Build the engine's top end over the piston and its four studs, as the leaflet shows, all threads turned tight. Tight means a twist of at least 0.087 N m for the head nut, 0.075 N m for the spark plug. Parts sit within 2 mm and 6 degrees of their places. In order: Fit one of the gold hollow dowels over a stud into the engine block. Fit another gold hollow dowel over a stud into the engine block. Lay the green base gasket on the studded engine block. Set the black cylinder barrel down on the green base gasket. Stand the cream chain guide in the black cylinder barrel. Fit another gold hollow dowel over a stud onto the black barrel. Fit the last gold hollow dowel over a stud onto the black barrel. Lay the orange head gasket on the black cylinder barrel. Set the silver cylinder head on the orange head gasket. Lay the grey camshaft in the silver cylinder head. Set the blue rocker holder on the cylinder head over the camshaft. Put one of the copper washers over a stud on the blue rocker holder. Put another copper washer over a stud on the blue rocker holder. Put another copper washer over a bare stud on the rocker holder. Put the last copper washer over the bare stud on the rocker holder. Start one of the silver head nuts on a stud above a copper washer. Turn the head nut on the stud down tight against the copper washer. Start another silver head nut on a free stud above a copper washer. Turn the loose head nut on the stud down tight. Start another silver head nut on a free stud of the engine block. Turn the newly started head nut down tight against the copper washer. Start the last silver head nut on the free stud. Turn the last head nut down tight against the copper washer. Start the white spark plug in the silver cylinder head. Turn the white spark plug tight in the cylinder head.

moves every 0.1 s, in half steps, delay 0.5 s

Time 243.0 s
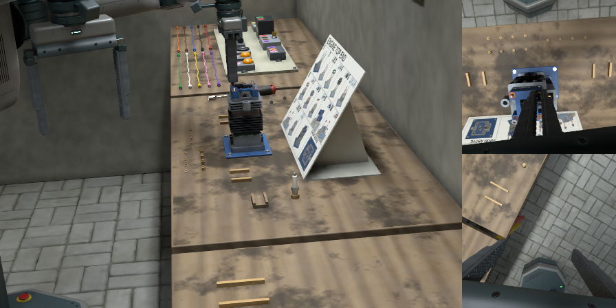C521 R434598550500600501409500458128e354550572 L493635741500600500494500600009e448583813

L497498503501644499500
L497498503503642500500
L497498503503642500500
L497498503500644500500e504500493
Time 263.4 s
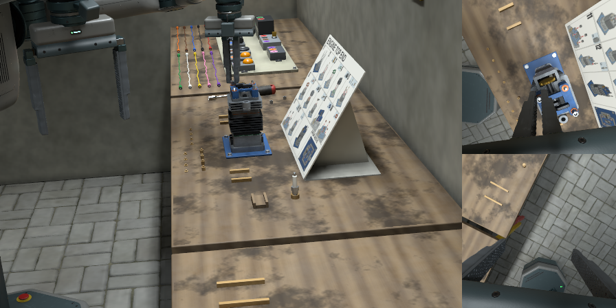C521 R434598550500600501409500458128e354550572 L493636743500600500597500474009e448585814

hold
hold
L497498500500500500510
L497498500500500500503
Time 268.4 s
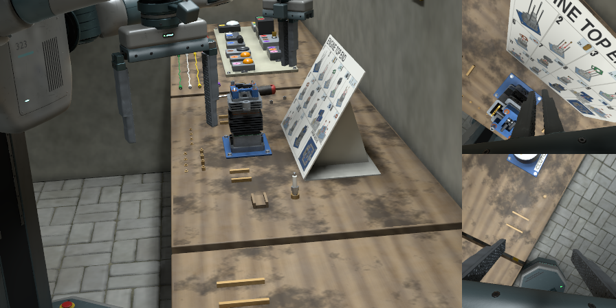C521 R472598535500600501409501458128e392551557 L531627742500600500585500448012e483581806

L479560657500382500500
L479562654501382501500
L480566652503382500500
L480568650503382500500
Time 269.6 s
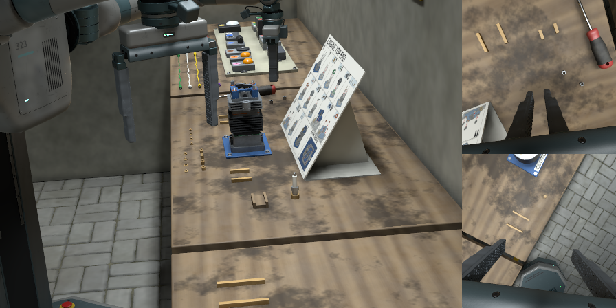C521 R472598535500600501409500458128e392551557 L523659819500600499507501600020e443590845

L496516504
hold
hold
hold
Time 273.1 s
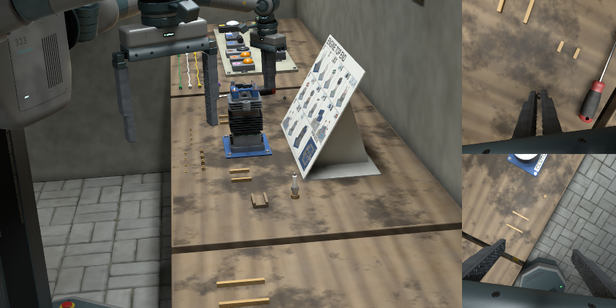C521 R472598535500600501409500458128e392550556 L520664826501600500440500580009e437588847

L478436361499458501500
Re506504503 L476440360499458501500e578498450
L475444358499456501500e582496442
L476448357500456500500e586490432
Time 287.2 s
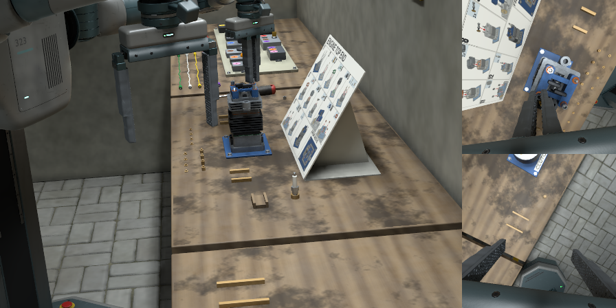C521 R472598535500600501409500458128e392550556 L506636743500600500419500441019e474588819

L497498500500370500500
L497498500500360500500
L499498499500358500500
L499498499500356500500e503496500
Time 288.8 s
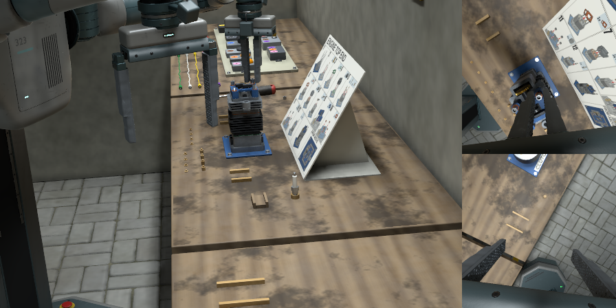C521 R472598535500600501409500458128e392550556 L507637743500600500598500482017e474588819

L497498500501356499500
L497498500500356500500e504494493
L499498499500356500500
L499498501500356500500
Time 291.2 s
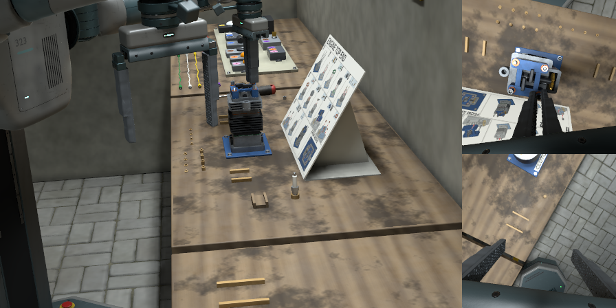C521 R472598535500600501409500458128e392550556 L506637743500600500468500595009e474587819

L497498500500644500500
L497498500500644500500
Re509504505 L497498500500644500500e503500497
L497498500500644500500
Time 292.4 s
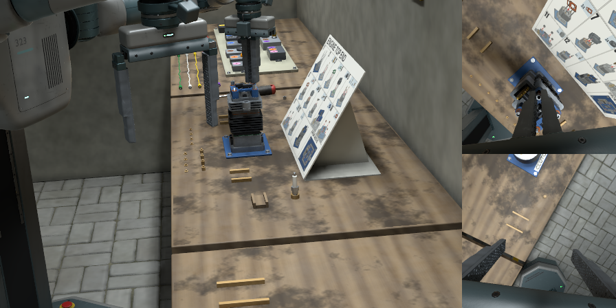C521 R472598535500600501409500458128e392550557 L506637742500600500582500443009e474588819

L497498500500644500500
L497498500499640499500
L497498500499602499500
L497498500500558500500
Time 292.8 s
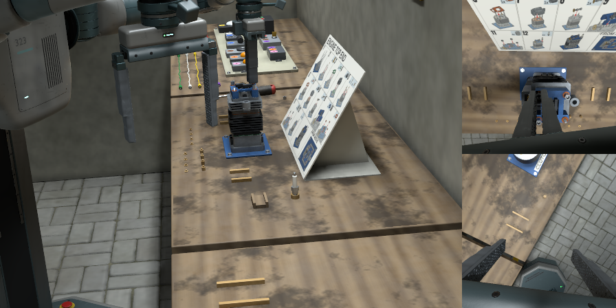C521 R472598535500600501409500458128e392550556 L506637742500600500524500403009e474589819

hold
hold
hold
hold
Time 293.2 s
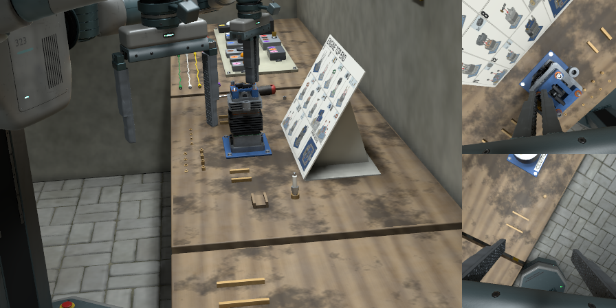C521 R472598535500600501409500458128e392550556 L506637743499600500437500423009e474589819

L497498500500500500510
L497498500500500500508
hold
hold
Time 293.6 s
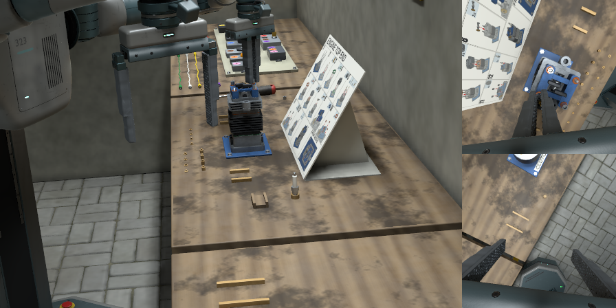C521 R472598535500600501409500458128e392550557 L506637743499600500419499441009e474589819

L500498500501478499500
L499498499501436499500
L497498500500394500500
L497498500499368499500e501494501
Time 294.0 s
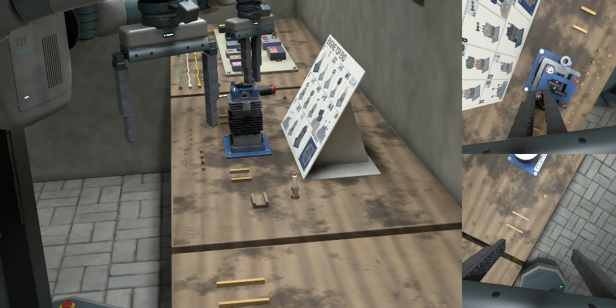C521 R472598535500600501409500458128e392550557 L506637743499600500419499441017e474589819

L499498501499360499500
L497496500500356500500
L497498500500356500500
L497498500500356500500
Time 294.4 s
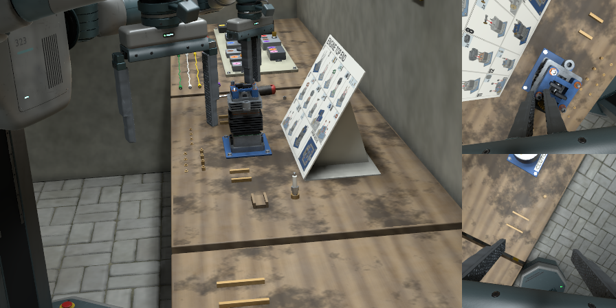C521 R472598535500600501409500458128e392550557 L506637742500600500432500426017e474589818

L497498500500356500500e503496497
L497498500500356500500
L497496500500356500500
L497498500500356500500
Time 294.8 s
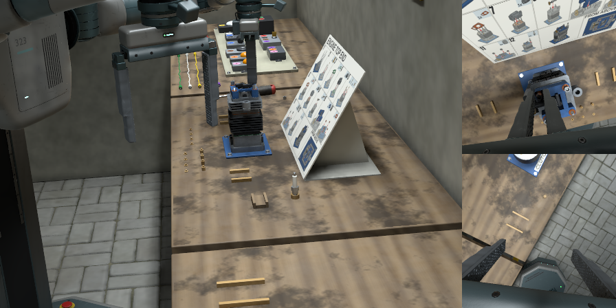C521 R472598535500600501409500458128e392550557 L506637743500600500506500400017e474588819

L500498500500356500500
Re507502507 L500498500499356499500e501494499
L499498499499356499500
L497496500500356500500
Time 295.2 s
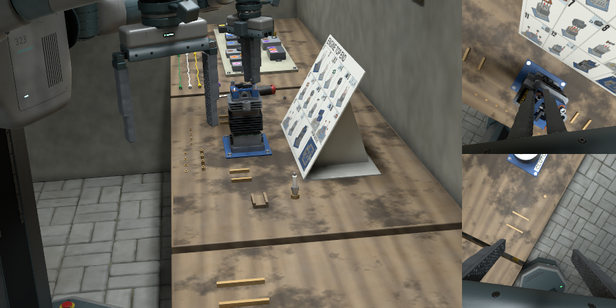C521 R472598535500600501409500458128e392549556 L506637743500600500578500437017e474588819

L497496500500356500500
L497498500500356500500
L497498500500356500500e501496496
L497498500500356500500
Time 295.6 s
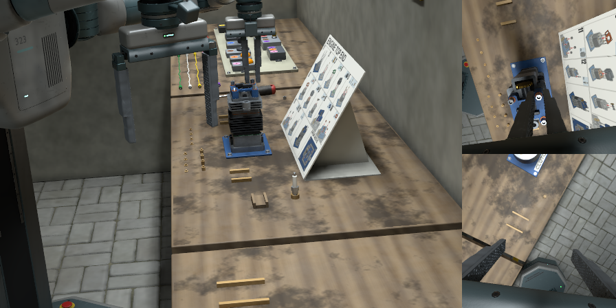C521 R472598535500600501409500458128e392549556 L507637743500600500599500515017e474588819

L497496500500356500500
L497498500500356500500
L497498500500356500500e501496499
L497498500500356500500
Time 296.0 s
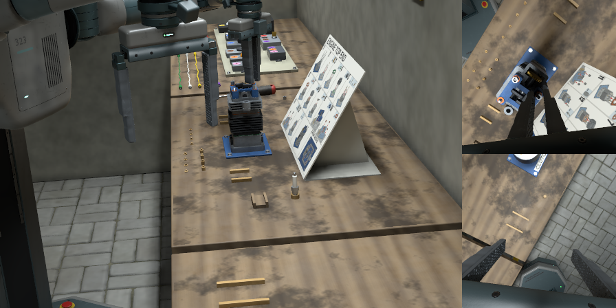C521 R472598535500600501409500458128e392549557 L507637743500600500564500577017e474587819

L497498500500356500500
L497498500500370500500
L497498500500412500500
L497498500500454500483
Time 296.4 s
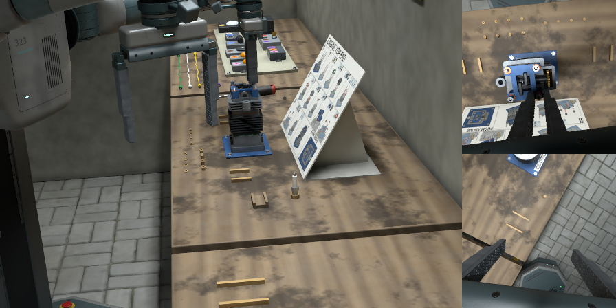C521 R472598535500600501409500458128e392549557 L506637743500600500476500597017e473587819

hold
hold
L497498500
L497498500500514500500
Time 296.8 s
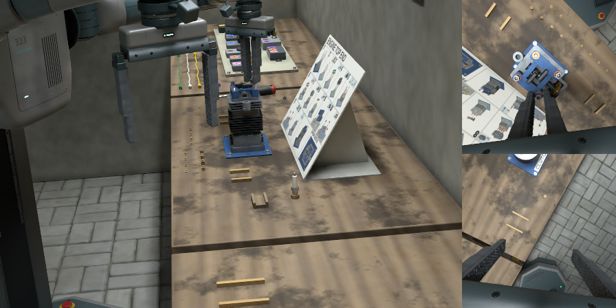C521 R472598535500600501409500458128e392549557 L506637743500600500418500558017e473586819

L497498500500556500500
L497498500500600500500e504496493
L497498500500628500500
L497498500501640499500
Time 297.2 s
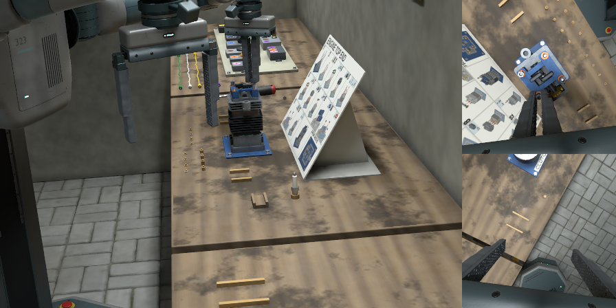C521 R472598535500600501409500458128e392549557 L506637743500600500408500540009e473586819

L497498500501642499500
L497498500501644499500
L497498500500644500500
L497498500500644500500e504500493
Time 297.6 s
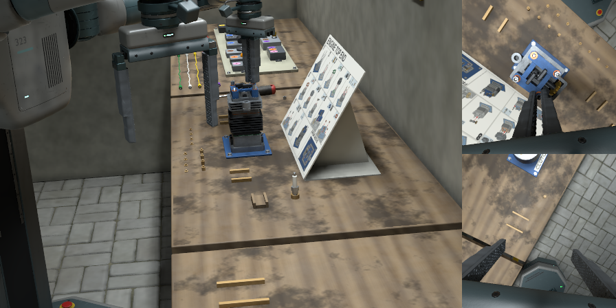C521 R472598535500600501409500458128e392549557 L506637743500600500428500569009e473586819

L497498500500644500500
L497498500500644500500
L497498500500644500500
L497498500500644500500
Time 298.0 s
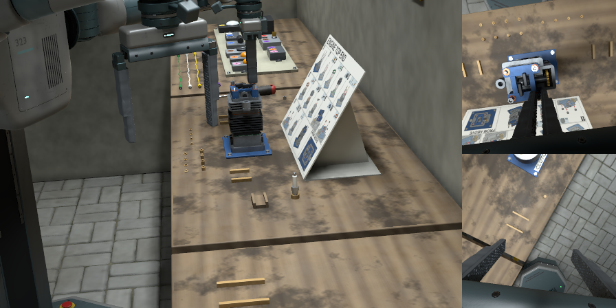C521 R472598535500600501409500458128e392549557 L506637743500600500501500600009e473587819

L497498500500644500500e503500494
L497498500500644500500
L497498500500644500500
L497498500500644500500
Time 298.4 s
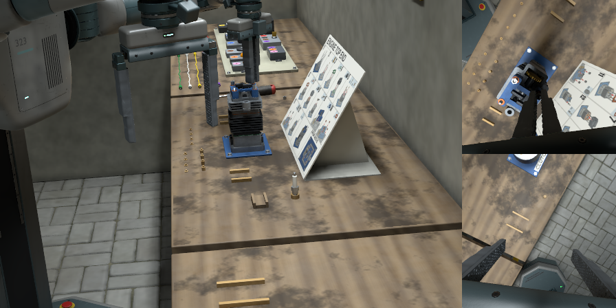C521 R472598535500600501409500458128e392549557 L506637742500600500575500566009e473587819

L497498500500644500500
L497498500500644500500e504502498
L497498500500644500500
L497498500500644500500
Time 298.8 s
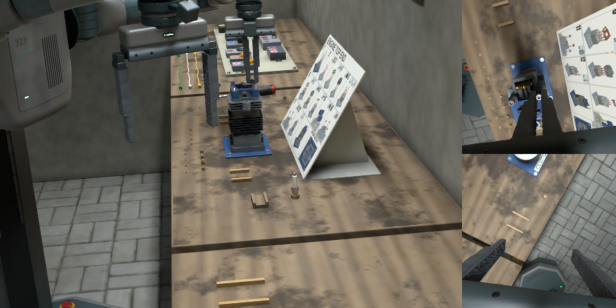C521 R472598535500600501409500458128e392549557 L506637742500600500599500490009e473588819

L497498500500644500500
L497498500500644500500
Re509504505 L497498500500644500500e503500497
L497498500500644500500
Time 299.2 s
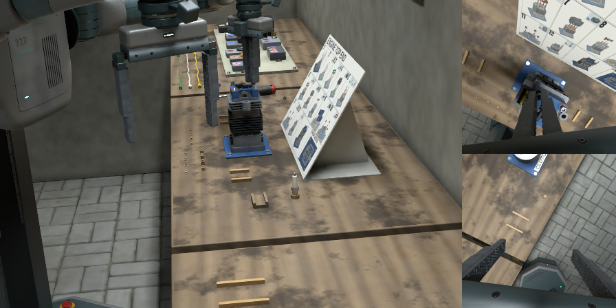C521 R472598535500600501409500458128e392549557 L506637742500600500559500420009e474588819

L497498500500636500500
L497498500500598500500
L497498500500554500500
hold
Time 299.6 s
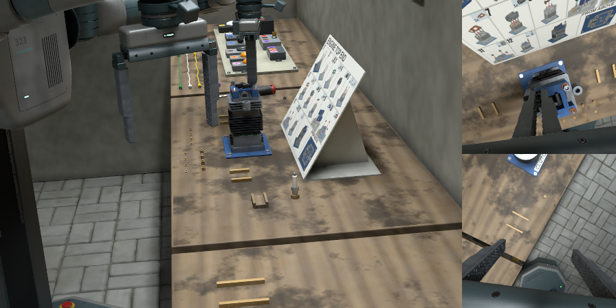C521 R472598535500600501409500458128e392549557 L506637743500600500481500402009e474589819

hold
hold
hold
L497498500500500500510
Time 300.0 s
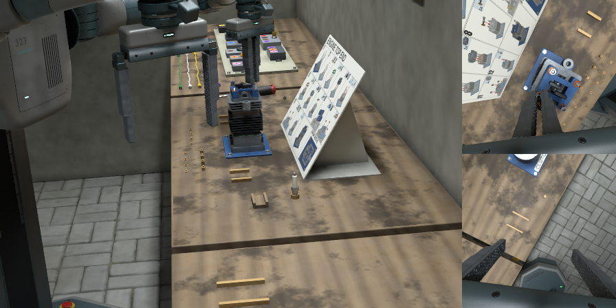C521 R472598535500600501409500458128e392549557 L506637743500600500422500437009e474589819

L497498500500500500508
hold
hold
L500498500499474499500
L500498500499430499500
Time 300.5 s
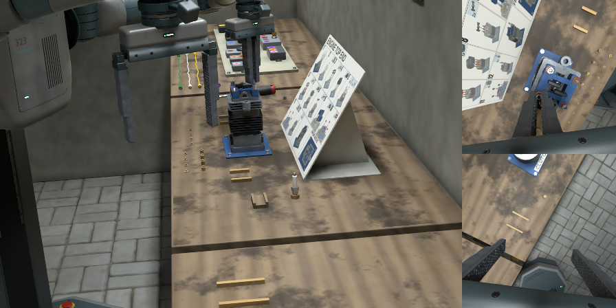C521 R472598535500600501409500458128e392549557 L506637743500600500419500441009e474589819

L497498500500390500500
L497498500500368500500e503494497
Re509508502 L497498500500360500500
L497496500500356500500
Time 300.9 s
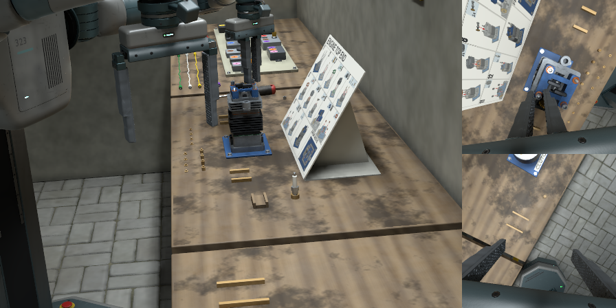C521 R472598535500600501409500458128e392549557 L506637743500600500419500441017e474589819

L497498500500356500500e503498500
L499496499500356500500
L499498499500356500500
L497498500500356500500
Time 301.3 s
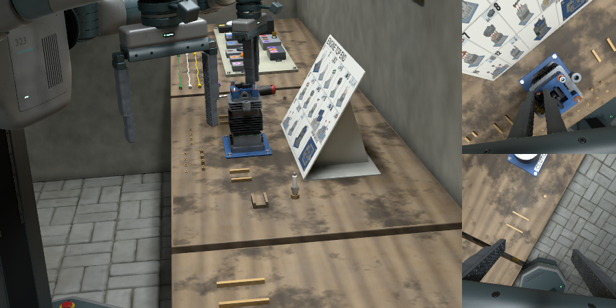C521 R472598535500600501409500458128e392549557 L506637743500600500467500406017e474589819

Re509502505 L497498500500356500500e501496499
L497498500499356499500
L497498500499356499500
L497498500500356500500
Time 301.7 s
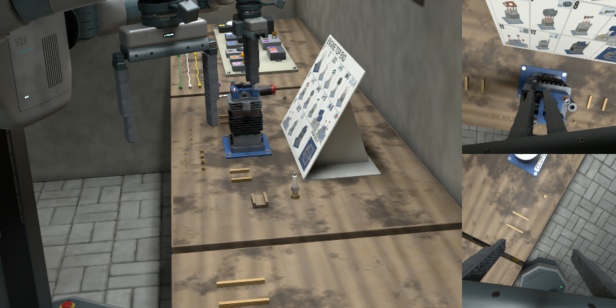C521 R472598535500600501409500458128e392550556 L506637743500600500547500412017e474588819

L499496501500356500500
L499496501500356500500e501492496
L497498500500356500500
L497498500500356500500
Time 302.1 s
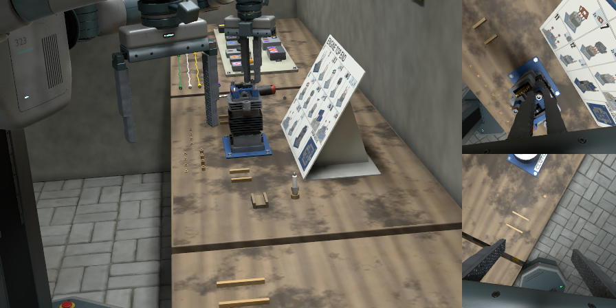C521 R472598535500600501409500458128e392550556 L506637742500600500597500476017e474588819

L497498500500356500500
L497498500500356500500
L497498500500356500500
L497498500500356500500e503494494
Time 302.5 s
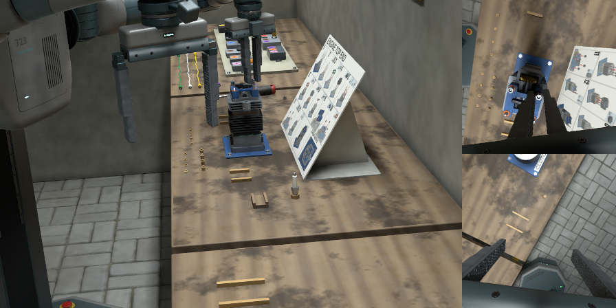C521 R472598535500600501409500458128e392549557 L507637743500600500583500555017e474588819

L497498500500356500500
L499496499500356500500
L499496499500356500500
L497498500500374500500
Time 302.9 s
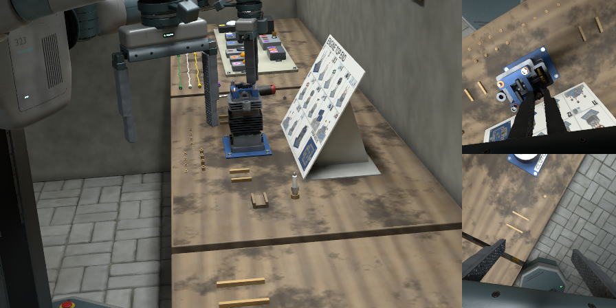C521 R472598535500600501409500458128e392549556 L506637743500600500515500599017e473587819

L497498500500416500500
L497498500500458500483
hold
hold
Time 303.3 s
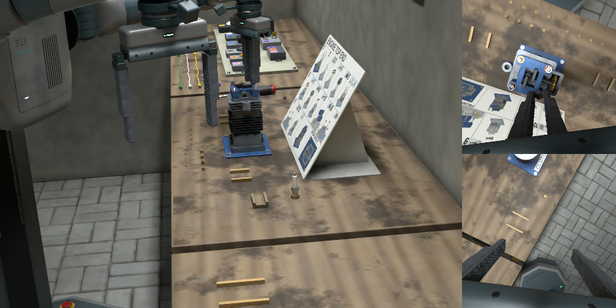C521 R472598535500600501409500458128e392550557 L506636743500600500437500578017e473586819

hold
hold
hold
L497498500501518499500
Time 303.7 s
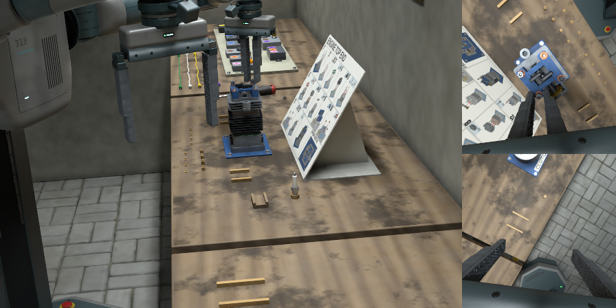C521 R472598535500600501409500458128e392550557 L506636743500600500409500542017e473586819

L497498500501562499500e503496497
L497498500501606499500
L497498500500636500500
L497500500500646500500
L497500500500648500500
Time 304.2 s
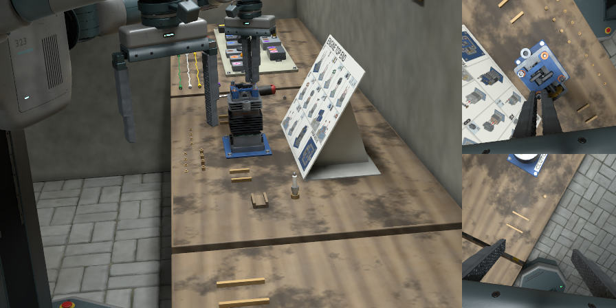C521 R472598535500600501409500458128e392550557 L506636743500600500409500540009e473586819

L497500500500648500500e503504497
L497500500500648500500
L497500500500650500500
L497500500500650500500
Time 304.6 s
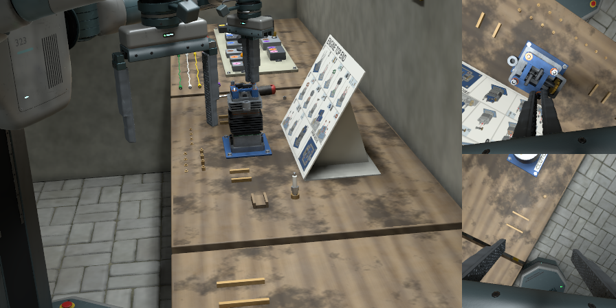C521 R472598535500600501409500458128e392549557 L506636743500600500438500578009e473586819

Re509504505 L497500500500650500500e503500497
L497500500500650500500
L497500500500650500500
L497500500500650500500
